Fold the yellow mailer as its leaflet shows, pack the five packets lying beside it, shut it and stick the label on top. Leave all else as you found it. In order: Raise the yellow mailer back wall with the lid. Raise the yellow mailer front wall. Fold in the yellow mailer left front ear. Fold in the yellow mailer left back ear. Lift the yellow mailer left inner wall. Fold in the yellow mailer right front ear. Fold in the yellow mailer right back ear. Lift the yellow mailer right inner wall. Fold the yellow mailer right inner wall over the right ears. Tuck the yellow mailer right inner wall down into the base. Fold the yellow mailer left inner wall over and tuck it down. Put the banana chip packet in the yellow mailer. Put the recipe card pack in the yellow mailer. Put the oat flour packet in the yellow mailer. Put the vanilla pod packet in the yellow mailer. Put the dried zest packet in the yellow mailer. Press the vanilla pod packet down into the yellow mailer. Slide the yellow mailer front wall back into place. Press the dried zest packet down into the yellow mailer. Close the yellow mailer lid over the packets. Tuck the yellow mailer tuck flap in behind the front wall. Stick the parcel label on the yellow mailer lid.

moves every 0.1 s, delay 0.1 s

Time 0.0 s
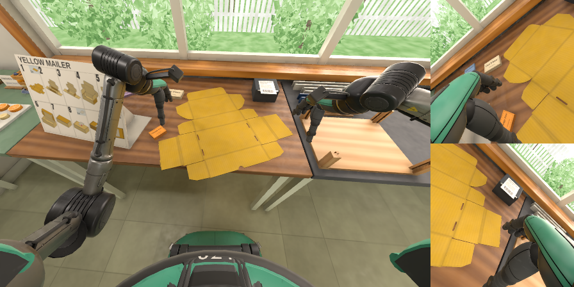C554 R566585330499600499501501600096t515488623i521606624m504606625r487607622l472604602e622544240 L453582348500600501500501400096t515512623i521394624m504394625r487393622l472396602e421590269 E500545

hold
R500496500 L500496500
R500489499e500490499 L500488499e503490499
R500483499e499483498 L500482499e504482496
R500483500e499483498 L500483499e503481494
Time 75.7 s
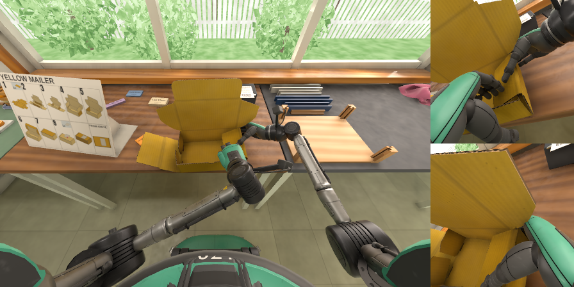C552 R515614348412540474482523596096t517490623i521605624m504607625r487607622l473604603e574597253 L515614317511596524525521405073t515497624i521409626m504410625r487409622l473409609e441602252 E500545

Rt497501500i500502500
Rt496501500l500499501 Ll500499500
Rt497501500 Li501502500
R501500500t495502500
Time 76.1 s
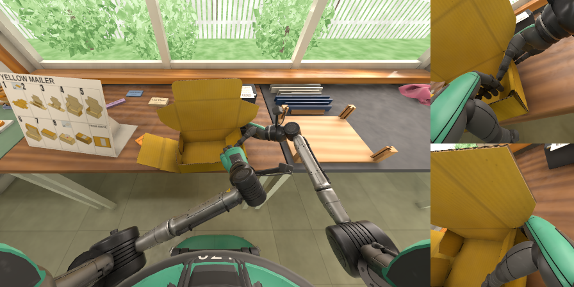C552 R515614348412540474483523596096t517491623i521606624m504607625r487607622l472604602e574597253 L516616317511596525525521406074t515497624i520408625m504410625r487409622l473407608e442603251 E500545

R505493503t496502500l500501500
R512485506t500501500
R526487506t500499501 Li501502500
R540494505t502496501i500501500
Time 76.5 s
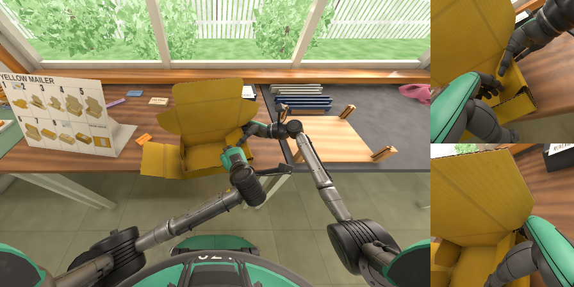C552 R517611349412540474483523596096t514492623i521605624m504607625r487607622l472603603e576596254 L516617317512596524525521405073t515497624i521409625m504410625r487409622l473407608e442603251 E500545

R546498505t500496500
R547498505t499498500
R547499505t499499500
R544499505
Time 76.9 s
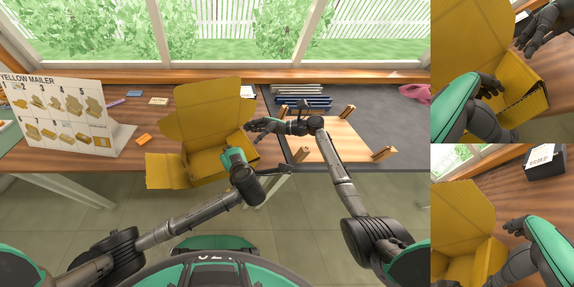C552 R536610351412540475483523596096t515488623i521606624m504607625r487607622l472603603e582593255 L516617317512596524525521405073t515497624i522410625m504410625r487409622l473407608e442603251 E500545

R528499503
R510500501
Li499500500
R499500500
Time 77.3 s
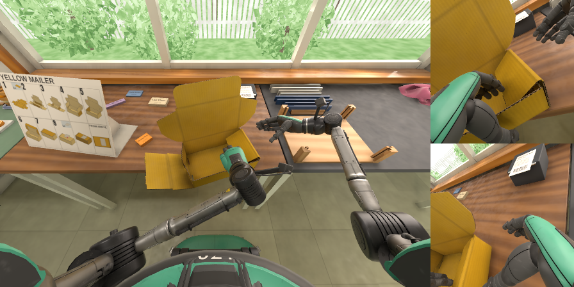C552 R548610352412540475483522596096t515488623i521606624m504607625r487607622l472603603e586590257 L516617317512596524525521405073t515497624i522410625m504410625r487409622l473407608e442603251 E500545

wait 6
Li500499500
hold
hold
Li501500501
hold
hold
hold
